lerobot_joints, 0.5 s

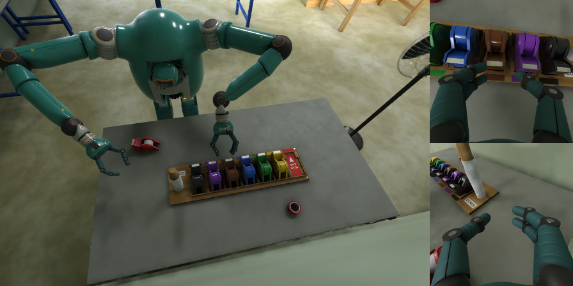R joints 84 88 -95 112 -36 3 -145, 540 -226 135, 62 61 -49, 70 -71 0, 37, tips 0 -28 145, 12 26 147, -12 26 147. L joints 100 71 -105 126 -143 58 13, 516 211 88, 66 -2 -75, 3 -100 5, 49, tips 0 34 146, 12 -33 147, -12 -32 147. Torso joints 474. Base. Camera 909 72 879, -49 11 -87, 18 98 3
{"right_j1.pos": 84.1, "right_j2.pos": 87.8, "right_j3.pos": -94.6, "right_j4.pos": 112.5, "right_j5.pos": -36.0, "right_j6.pos": 2.9, "right_j7.pos": -144.8, "right_grip.pos": 29, "right_thumb_x.pos": 0.0, "right_thumb_y.pos": -27.6, "right_thumb_z.pos": 145.3, "right_index_x.pos": 11.5, "right_index_y.pos": 26.5, "right_index_z.pos": 146.7, "right_middle_x.pos": -11.5, "right_middle_y.pos": 26.2, "right_middle_z.pos": 146.5, "left_j1.pos": 100.0, "left_j2.pos": 70.6, "left_j3.pos": -105.2, "left_j4.pos": 125.7, "left_j5.pos": -142.5, "left_j6.pos": 58.2, "left_j7.pos": 13.0, "left_grip.pos": 39, "left_thumb_x.pos": 0.0, "left_thumb_y.pos": 33.7, "left_thumb_z.pos": 145.9, "left_index_x.pos": 11.5, "left_index_y.pos": -32.6, "left_index_z.pos": 146.9, "left_middle_x.pos": -11.5, "left_middle_y.pos": -32.5, "left_middle_z.pos": 146.7, "t1.pos": 474.1, "forward.pos": 0.0, "left.pos": 0.0, "turn_left.pos": 0.0}

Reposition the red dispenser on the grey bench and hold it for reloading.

{"right_j1.pos": 84.9, "right_j2.pos": 88.2, "right_j3.pos": -95.0, "right_j4.pos": 112.8, "right_j5.pos": -36.0, "right_j6.pos": 2.9, "right_j7.pos": -144.6, "right_grip.pos": 29, "right_thumb_x.pos": 0.0, "right_thumb_y.pos": -27.0, "right_thumb_z.pos": 145.4, "right_index_x.pos": 11.5, "right_index_y.pos": 26.0, "right_index_z.pos": 146.8, "right_middle_x.pos": -11.5, "right_middle_y.pos": 26.9, "right_middle_z.pos": 147.0, "left_j1.pos": 102.4, "left_j2.pos": 57.6, "left_j3.pos": -95.5, "left_j4.pos": 124.7, "left_j5.pos": -123.9, "left_j6.pos": 61.9, "left_j7.pos": 35.1, "left_grip.pos": 49, "left_thumb_x.pos": 0.0, "left_thumb_y.pos": 40.0, "left_thumb_z.pos": 145.9, "left_index_x.pos": 11.5, "left_index_y.pos": -39.2, "left_index_z.pos": 146.6, "left_middle_x.pos": -11.5, "left_middle_y.pos": -39.1, "left_middle_z.pos": 146.4, "t1.pos": 472.6, "forward.pos": 0.1, "left.pos": -0.2, "turn_left.pos": 0.0}
